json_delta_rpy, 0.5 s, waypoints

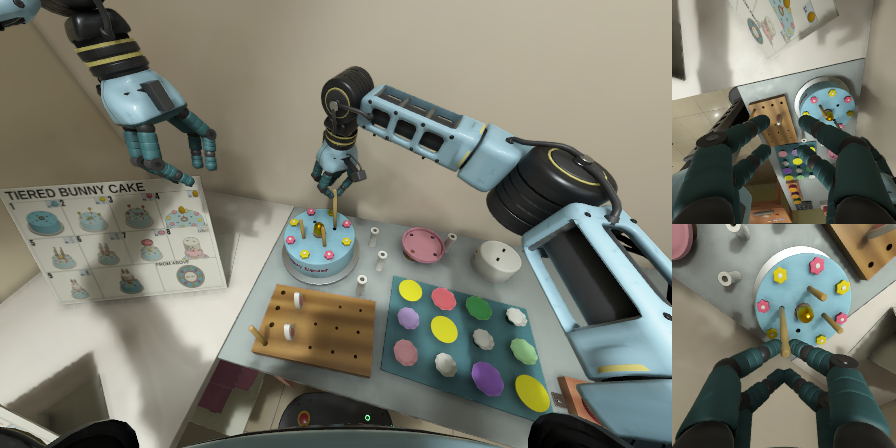R 559 5 227, 14 13 -98, -50 86 4, 3, tips 19 -8 129, 19 11 130, -19 5 130, -19 -5 130. L 444 232 362, -9 -16 -98, 89 -46 0, 29, tips 19 23 131, 19 -22 131, -19 -22 131, -19 23 131. Base. Camera 133 0 579, 66 -1 -75, -1 -100 0

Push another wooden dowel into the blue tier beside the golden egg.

{"right": {"position": {"x": 0.3, "y": 0.2, "z": -15.3}, "grip": 0.00, "thumb": {"thumb_x": 0.0, "thumb_y": 23.0, "thumb_z": -13.1}, "index": {"index_x": 0.0, "index_y": -35.9, "index_z": -25.8}, "middle": {"middle_x": 0.0, "middle_y": -33.6, "middle_z": -26.4}, "ring": {"ring_x": 0.0, "ring_y": 33.5, "ring_z": -26.4}}, "left": {"position": {"x": -0.5, "y": 0.6, "z": -0.3}, "rotation": {"roll": 0.3, "pitch": -0.3, "yaw": -0.5}, "thumb": {"thumb_x": 0.0, "thumb_y": -0.5, "thumb_z": 0.2}, "index": {"index_x": 0.0, "index_y": -0.4, "index_z": 0.6}, "middle": {"middle_x": 0.0, "middle_y": -0.4, "middle_z": 0.6}, "ring": {"ring_x": 0.0, "ring_y": 0.3, "ring_z": 0.9}}, "base": {"forward": 0.2, "left": 0.1, "turn_left": 0.0}}
